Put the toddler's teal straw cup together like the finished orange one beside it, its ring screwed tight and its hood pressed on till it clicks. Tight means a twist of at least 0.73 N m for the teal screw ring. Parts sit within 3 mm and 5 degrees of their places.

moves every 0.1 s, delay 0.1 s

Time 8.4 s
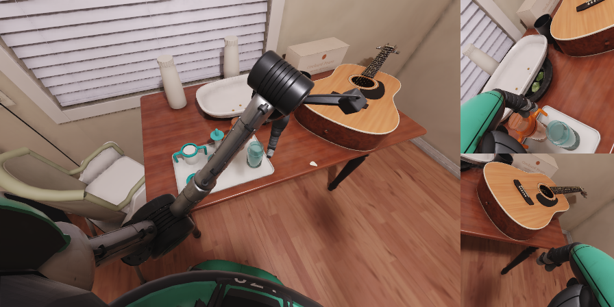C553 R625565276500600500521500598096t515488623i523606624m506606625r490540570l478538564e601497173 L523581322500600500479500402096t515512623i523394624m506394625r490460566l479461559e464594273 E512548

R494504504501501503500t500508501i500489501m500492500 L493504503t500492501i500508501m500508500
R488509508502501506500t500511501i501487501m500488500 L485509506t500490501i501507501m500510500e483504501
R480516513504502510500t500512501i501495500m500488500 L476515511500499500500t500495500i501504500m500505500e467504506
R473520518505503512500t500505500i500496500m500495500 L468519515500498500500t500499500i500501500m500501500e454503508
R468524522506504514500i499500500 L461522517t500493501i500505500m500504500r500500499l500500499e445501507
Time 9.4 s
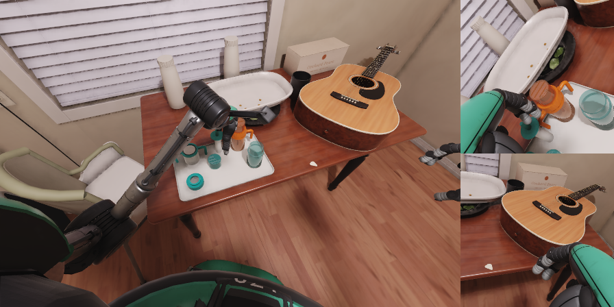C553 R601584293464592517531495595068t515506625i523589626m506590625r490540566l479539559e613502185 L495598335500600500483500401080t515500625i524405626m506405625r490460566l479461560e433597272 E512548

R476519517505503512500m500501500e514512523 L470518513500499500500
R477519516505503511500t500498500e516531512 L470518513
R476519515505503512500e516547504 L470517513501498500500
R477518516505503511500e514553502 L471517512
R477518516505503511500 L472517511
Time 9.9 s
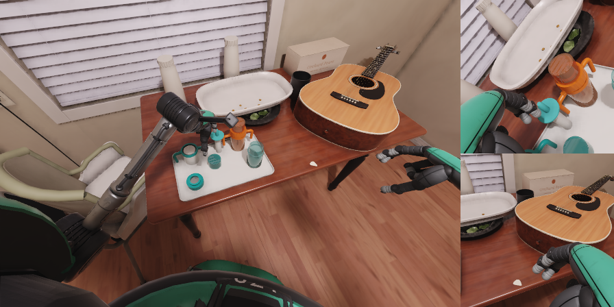C553 R588594302446580526537494593073t515503625i524590626m506591625r490540566l479539560e621514194 L480607342500600500485500401082t515501625i524405626m506404625r490460566l478461560e421597265 E512548

R478518516505503510500 L472516512500499500500
R479518516504503510500 L473516511
R481515514503503509500 L478513509500499500500
R484513511503502508500 L483510507500499501500
R486512509503502507500 L486508506
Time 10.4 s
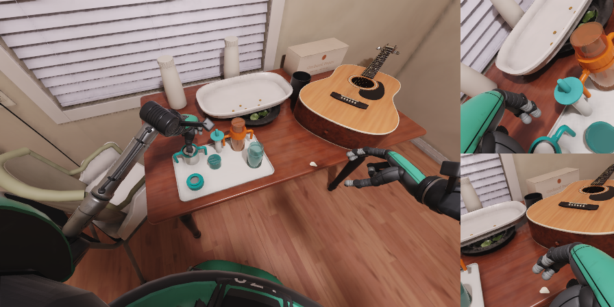C553 R576603310435568534542495591073t515503625i524590626m506591625r490540566l479539560e625534200 L467615347500600500486500401082t515501625i524405626m506404625r490460566l478461560e414595260 E512548

R486512509503502506500 L487508506500499500500
R485511509503502506500 L488507505
R488508507502501505500e499511512 L491504504
R491505505501500504500e499512505 L495502502
R495505503501501503500e499512500 L498501500
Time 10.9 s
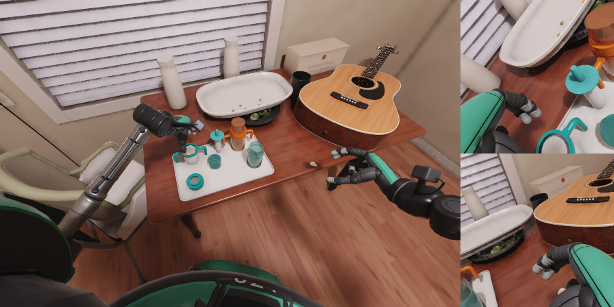C553 R569607315429559539544495589073t515503625i524590626m506591625r490540566l479539560e626539209 L462618350500600500487500401082t515501625i524405626m506404625r490460566l478461560e411594258 E512548

R495503503502501503500e498512500 L498500500
R495504503e498514498 L498501501
R494504504501501503500e498514499 L498502501
R495504504501501503500e497514500 L498501501
R495504504501501503500e497513500 L498501501
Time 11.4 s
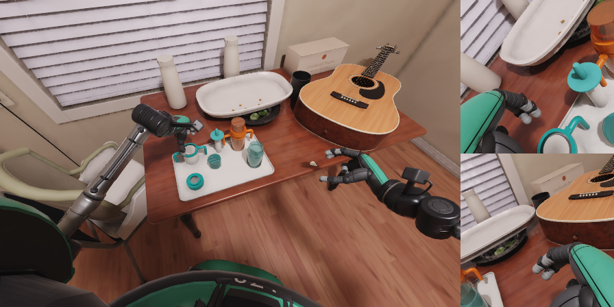C553 R566609317427555541546495589073t515503625i524590626m506591625r490540566l479539560e625546209 L461619350500600500487500401082t515501625i524405626m506404625r490460566l478461560e411594258 E512548

R495505503501501502500 L498501501
R494504503501501502500 L498501501
R494504504501501503500 L497501500500499500500
R494504504501501503500 L497501501
R491507506502501504500 L498501501
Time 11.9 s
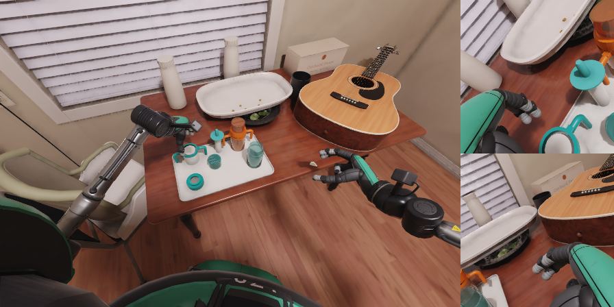C553 R564612319425551543547496588073t515503625i524590626m506591625r490540566l479539560e623552209 L459620351500600500488500401082t515501625i524405626m506404625r490460566l478461560e410594258 E512548

R479516513504502509500
R469524520506503514500
R468526522506503515500
R473523519505504513500
R479518513504503509500
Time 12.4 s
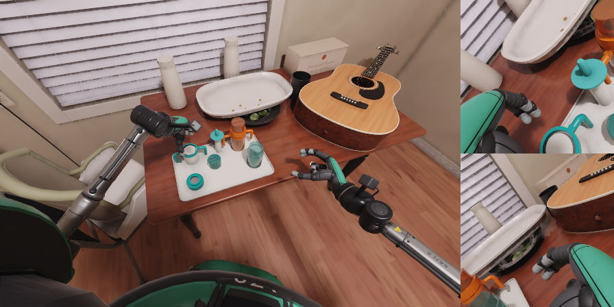C553 R551621327419532549551499586073t515503625i524590626m506591625r490540566l479539560e609579208 L459620351500600500488500401082t515501625i524405626m506404625r490460566l478461560e410594258 E512548

R485512508502502506500e464529497
R493505504501501503500e485511501
Re497503501
hold
hold
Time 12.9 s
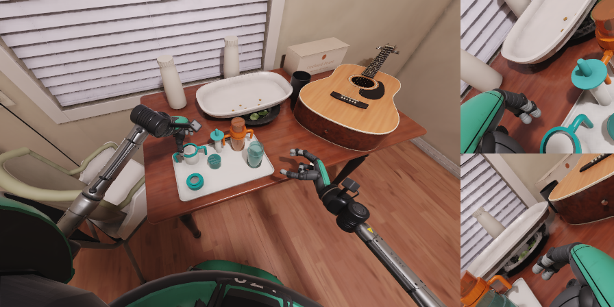C553 R546625330418524551553500585073t515503625i524590626m506591625r490540566l479539560e593593206 L459620351500600500488500401082t515501625i524405626m506404625r490460566l478461560e410594258 E512548

hold
hold
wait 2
R501499501
hold
hold
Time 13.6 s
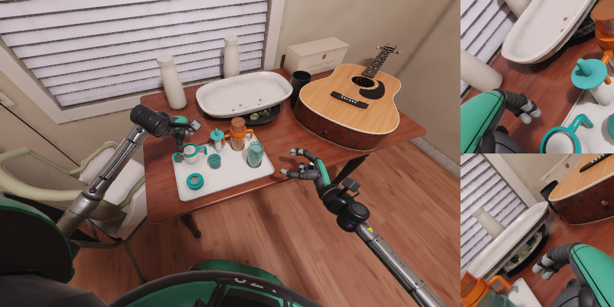C553 R547624331418524551553500585073t515503625i524590626m506591625r490540566l479539560e593593206 L459620351500600500488500401082t515501625i524405626m506404625r490460566l478461560e410594258 E512548

hold
L501507502
L502515504
L502521504
L500522503
L500521501
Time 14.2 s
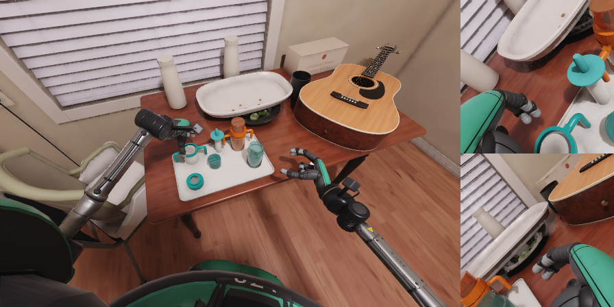C553 R547624331418524551553500585073t515503625i524590626m506591625r490540566l479539560e593593206 L460625352500600499488499401082t515501625i524405626m506404625r490460566l478461560e411595258 E512548

L500516500
L500509500
L500503500
hold
hold
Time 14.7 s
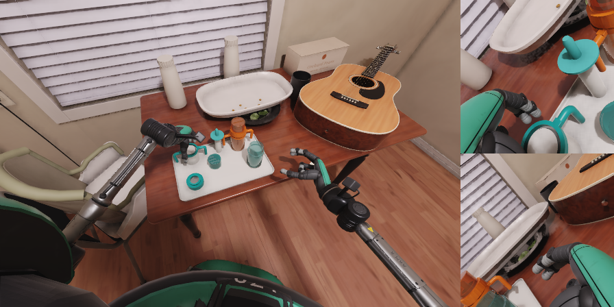C553 R547624331418524551553500585073t515503625i524590626m506591625r490540566l479539560e594593206 L460632353500600500488500401082t515501625i524405626m506404625r490460566l478461560e412596256 E512548

Lt500499500i500502500m500503500
Lt500494500i500508500m500508500
Lt500490500i500511500m500512500
Lt500490500i500511500m500512500
Lt500491500i500511500m500512500
Lt500491500i500511500m500512500
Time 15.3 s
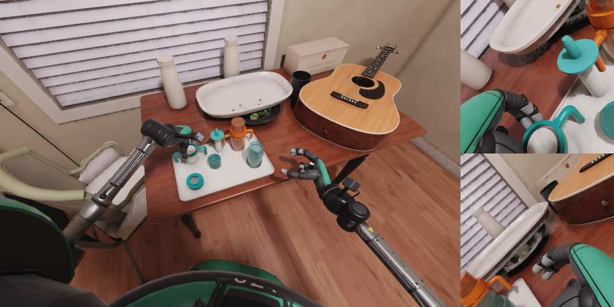C553 R547624331418524551553500585073t515503625i524590626m506591625r490540566l479539560e593593206 L460632353500600500488500401062t515492625i524416626m506416625r490460566l478461560e412596256 E512548

Lt500499500i499500500m500500499
Lt500492500i499500500m500500499r500499498l501500498
Lt500485499i499503499m500503498r500500497
Li500505499m500505499r500500497l501500497
L500498500t501486499i500508499m500508499r500500497
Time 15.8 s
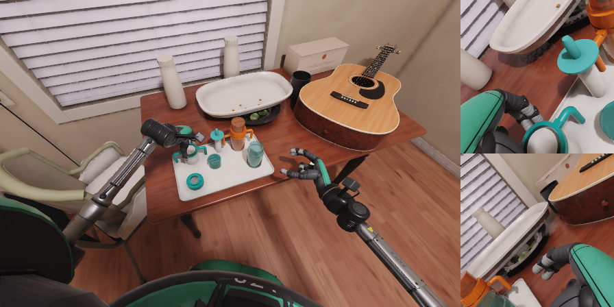C553 R547624331418524551553500585073t515503625i524590626m506591625r490540566l479539560e593593206 L460632353500600500488500401058t515491625i523418626m506418625r490460564l479461558e412596256 E512548

L500490500i499509500m500509499r500500497l501500497
L500480500r500500497
L500466501r500500497l500500498
L501454501t500485499m500507499r500499497l500500498
L501446501
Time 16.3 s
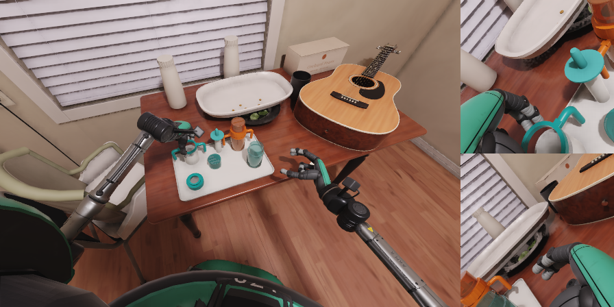C553 R547624331418524551553500585073t515503625i524590626m506591625r490540566l479539560e593593206 L460624353500600500488500401057t515491625i523419626m506419625r490460560l479461555e412595258 E512548

L504444501500499500500i500507499r500499498l500499498
L516450500500495500500
L532459498499490500500
L546475497499485500500r499499499l500499499
L554488496499481500500
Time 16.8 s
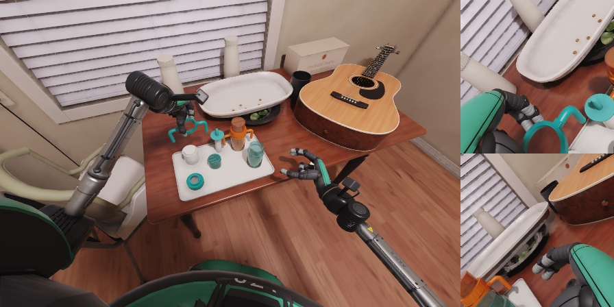C553 R547624331418524551553500585073t515503625i524590626m506591625r490540566l479539560e594593206 L466599352500600500495500400057t515491625i524419625m506419625r490459557l479460552e417592270 E512548

L557496495500480500500
L557496495500481500500t501485499r500498499l500499499
L557497495500481500500
L557497496500481500500
L557498496500480500500e563489506
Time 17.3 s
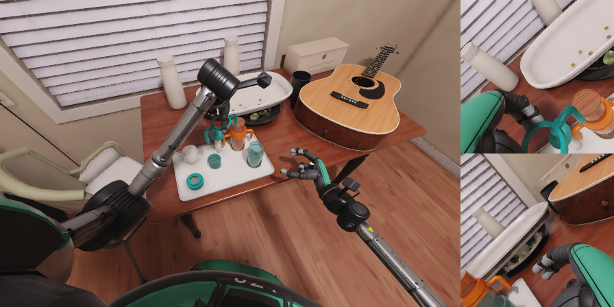C553 R547624331418524551553500585073t515503625i524590626m506591625r490540566l479539560e594593206 L494595350500600500529500404057t515491625i524419625m506419625r490457556l478458551e443592281 E512548

L555502495500481501500e568489494
R500500499 L548517495500484501500e549490493
L537533495500488500500e522491501
L519544498e496497507
L506545500500498499500e484501508
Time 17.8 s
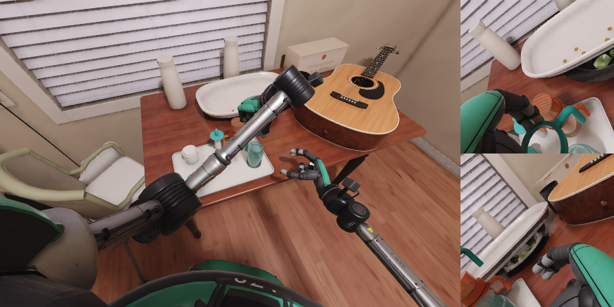C553 R546625331418524552553500585073t515503625i524590626m506591625r490540566l479539560e593593206 L519601348499600500557500418057t515491625i524419625m506419625r490457555l478458551e469586282 E512548

L499538500e482502507
L499526499e487500505
L499513499e492500503
hold
hold
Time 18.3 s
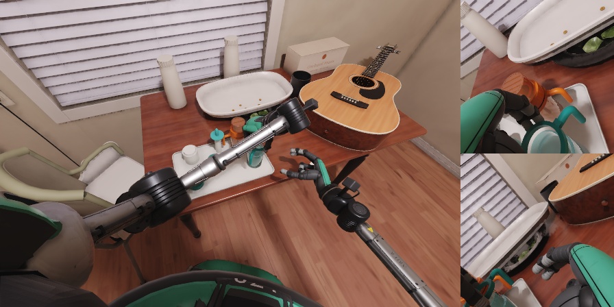C553 R546624330418524551553500585073t515503625i524590626m506591625r490540566l479539560e593593206 L521617348499600500559501419057t515491625i524419625m506419625r490457555l478458551e463586285 E512548

hold
L498501500
L497502500
L497504500
L498505500
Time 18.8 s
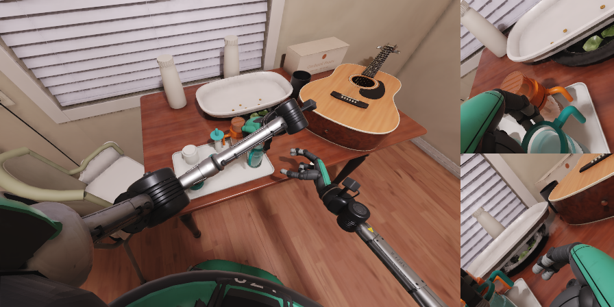C553 R546624330418524551553500585073t515503625i524590626m506591625r490540566l479539560e593593206 L520618348500600500559500419057t515491625i524419625m506419625r490457555l478458551e462587285 E512548

L499507500
L500507500
L500505500
hold
hold
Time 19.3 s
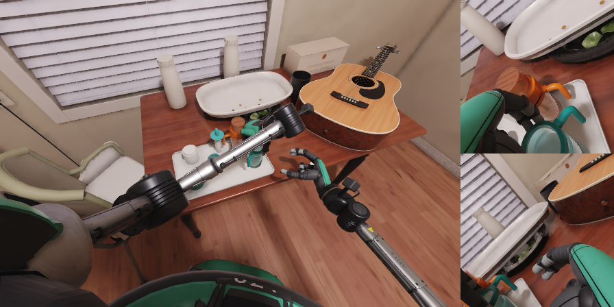C553 R546624330418524551553500585073t515503625i524590626m506591625r490540566l479539560e593593206 L520621348500600500559500419057t515491625i524419625m506419625r490457555l478458551e462587284 E512548

Lt502485498
L500501500
L500505500
L500510499
L500511499
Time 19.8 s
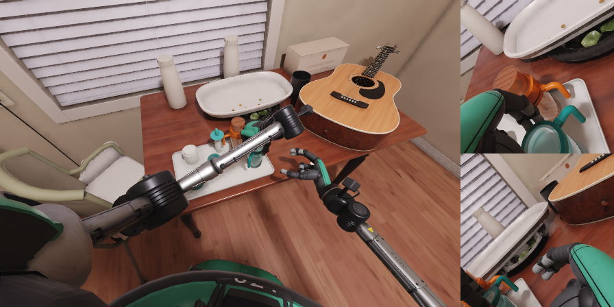C553 R546624330418524551553500585073t515503625i524590626m506591625r490540566l479539560e593593206 L520622348500600500559500419057t516491624i524418625m506419625r490457555l478458551e462587284 E512548

L500509499
hold
L500501500
hold
hold
Lt500493500i499504500m500504499
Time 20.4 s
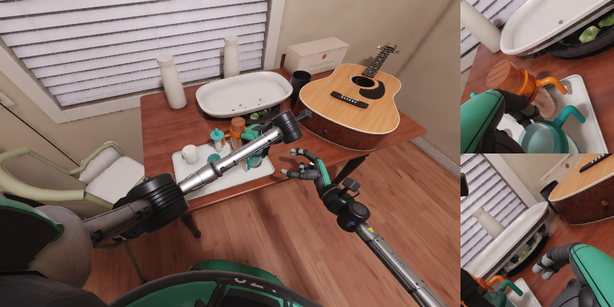C553 R546624330418524551553500585073t515503625i524590626m506591625r490540566l479539560e593593206 L520625348500600500559500419058t516492624i524418626m506419625r490457555l478458551e462588283 E512548

L500499500t500499500i500500501m500501500
Lt500501500i500499500m500499500
L500498500t500501500i500498500m500498500
L500498500t500502500i500498499m500498500
L500497500t500502500i500497500m500497500
L500491500t500506500i500493500m500492500r500502504l501501503
L500482500t499504500l500501503
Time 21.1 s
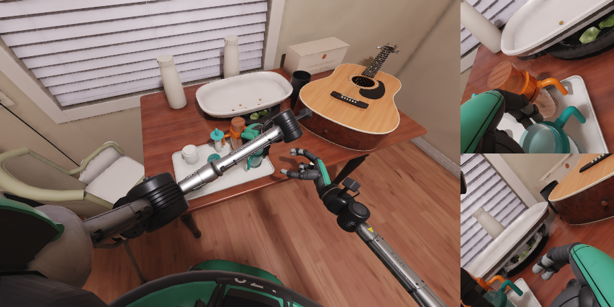C553 R546624330418524551553500585073t515503625i524590626m506591625r490540566l479539560e593593206 L520624348500600500559500419065t516494624i524414626m506415626r490457556l478458551e462588283 E512548

L500471501t499502500r500502507l501502506
L498463501r500500504l500501503
L491459505r500500504
L480463509500501500500l500500502e487491513
L467478514r500500502e475496511
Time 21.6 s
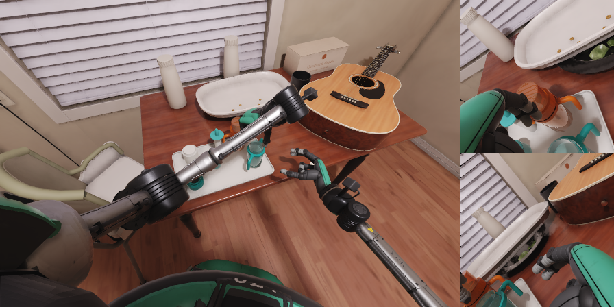C553 R546624330418524551553500585073t515503625i524590626m506591625r490540566l479539560e593593206 L518608349500600500558500419074t515498624i524409626m506409625r490459563l478460556e462585286 E512548

L458494518500502500500r500500502
L454505520l501500502
L454508520500502500500r500501501
L458508518500502500500
L463508515500502501500
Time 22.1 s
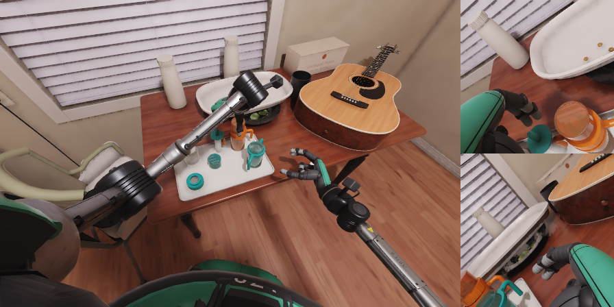C553 R546624330418524551553500585073t515503625i524590626m506591625r490540566l479539560e593593206 L496606358500600500556500417074t515498624i524409626m506409625r490459566l479461559e447586289 E512548

L473505511
L482504507500501500500
L491501504
hold
hold
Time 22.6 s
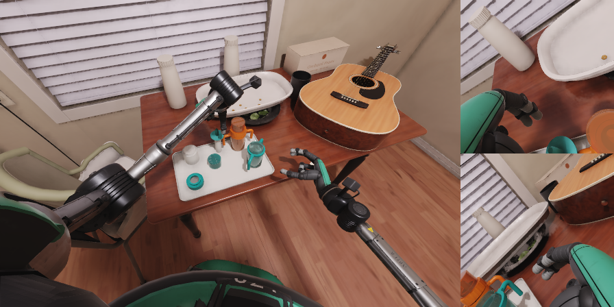C553 R547624330418524551553500585073t515503625i524590626m506591625r490540566l479539560e594593206 L486609363500600500554500416074t515498624i524409626m506409625r490460566l479460559e438586287 E512548

hold
L500500500
L500501500t500496500i500502500m500503500
L500506499t500491500i500507500m500508500
L500512499t500487500i500511500m500512500
L499517499t500488500i500511500m500512500
L499519499t500489500i500511500m500512500e496503496
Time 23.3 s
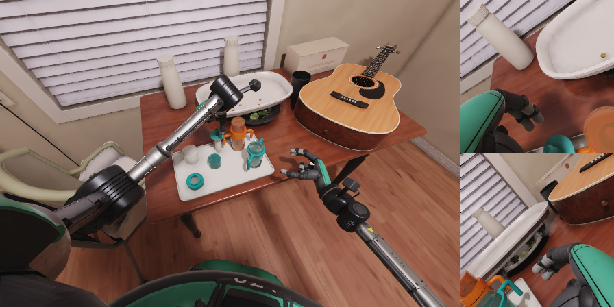C553 R546624330418524551553500585073t515503625i524590626m506591625r490540566l479539560e593593206 L486612363500600500554500416054t515487624i524418626m506419626r490460566l479460559e437587287 E512548

L499517499t500490500i500512500m500512500
L500513499t500491500i500513500m500512500
L500507499t500491500i500506500m500506500
Lt500498500i500505500m500504500
L500500500t500497500
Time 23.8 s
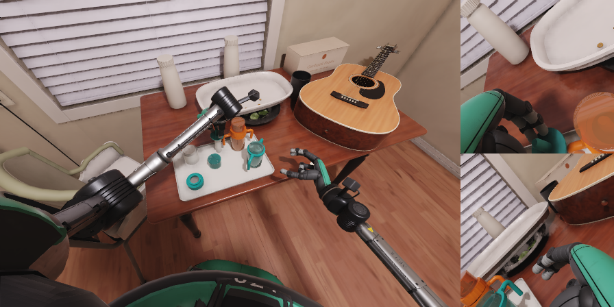C553 R546624330418524551553500585073t515503625i524590626m506591625r490540566l479539560e593593206 L486619362500600500554500416024t515473624i524434626m506435626r490460566l479460559e436588285 E512548

Li499503499m500503499
Lt500499500i500504500m500503500
Lt500495500i500506500m500505500
Lm500505500
Lt500495500i500506500m500506500
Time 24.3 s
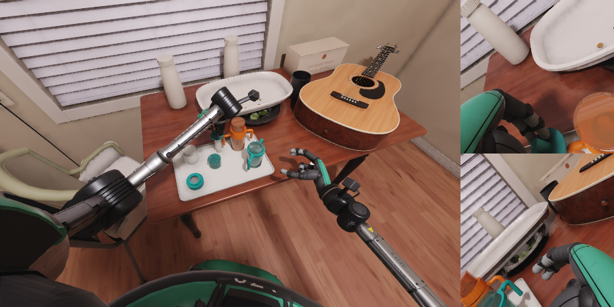C553 R546624330418524551553500585073t515503625i524590626m506591625r490540566l479539560e593593206 L486619362500600500554500416015t515470624i524440626m506440626r490460566l479460559e436588285 E512548

Lt499495500i500506500m500505500
Lt499495500i500506500m500505500
Lt500499500i500503500m500506500
Lt501495498i499504498m500503498
Lt501489496i498506497m500504496r500500497l500500498
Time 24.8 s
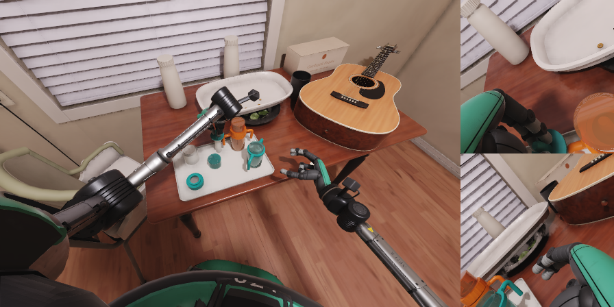C553 R546624330418524551553500585073t515503625i524590626m506591625r490540566l479539560e593593206 L486618363500600500554500416006t515466625i525446626m506446627r490460566l479460559e436588285 E512548

Lt501484495i498507497m500506496
L500498500t501488496i498506498m500505498r500500497l501500497
L500490500m499506497r500500497
L500480500t501489496i498507497l501499498
L500468500r500500497l500500498
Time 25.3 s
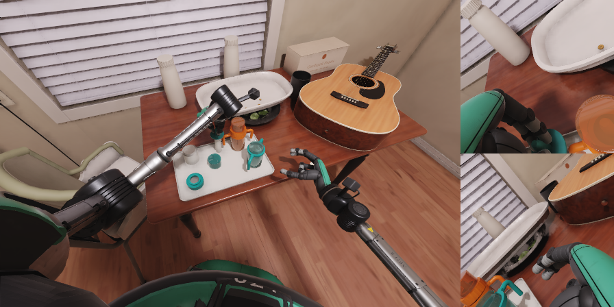C553 R546624330418524551553500585073t515503625i524590626m506591625r490540566l479539560e593593206 L486616363500600500554500416004t515464624i524446626m506445625r490460562l479460556e436588285 E512548

L501460501t501488496l500500498
L500456501r500499497l500500498
L500456501i498507497l500499498
L500462500t501487496r500499498l500499498
L501470500e503487512
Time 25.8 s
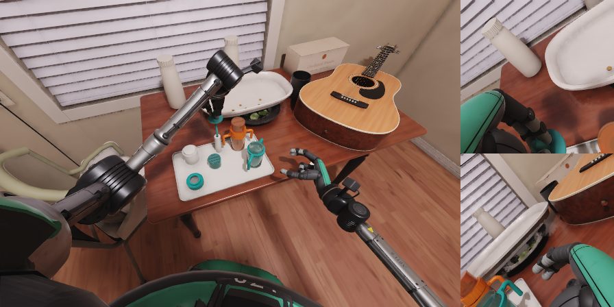C553 R546624330418524551553500585073t515503625i524590626m506591625r490540566l479539560e593593206 L486596363500600500554500416003t515464624i524446625m506446625r490459558l479459553e438584290 E512548

L506472501501501500500r499499498l500499498e484468523
L512476497500500500500e473451531
L524484488e484448530
L539493481498499499500r500498500e504456524
L550497478e520464519
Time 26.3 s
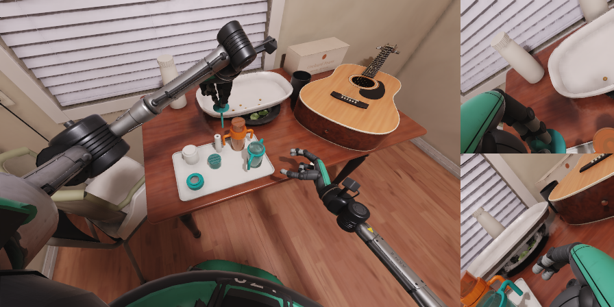C553 R547624330418524551553500585073t515503625i524590626m506591625r490540566l479539560e594593206 L493585359499600501554501416003t515464624i524446625m505446625r490458556l478458551e433566302 E512548

L553501477e530472514
L553503476e536479509
L546511479e533486505
L532528485e523499500
L518543491e512513495
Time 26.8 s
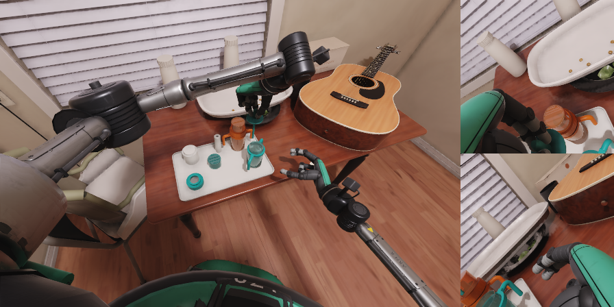C553 R546624330418524551553500585073t515503625i524590626m506591625r490540566l479539560e593593206 L517588349499600500555501416003t515464624i524446625m505446625r490457556l478458551e448553309 E512548

L507548496e504519493
L501542499
L499531500
L500519499
hold
